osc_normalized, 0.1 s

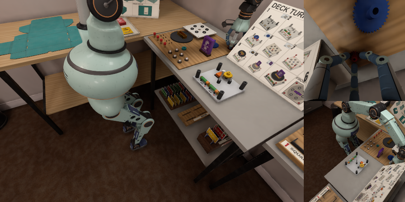R 639 -115 833, 1 -1 -100, 85 52 0, 29, tips 0 -22 147, 20 11 146, -20 12 147. Base. Camera -155 -623 1278, 30 57 -77, 89 -45 2

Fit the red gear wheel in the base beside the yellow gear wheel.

[0.000, 0.000, 0.000, 0.000, 0.000, 0.000, 0.71, 0.000, 0.009, 0.000, -0.006, -0.003, 0.000, 0.006, -0.003, 0.000, 0.000, 0.000, 0.000]
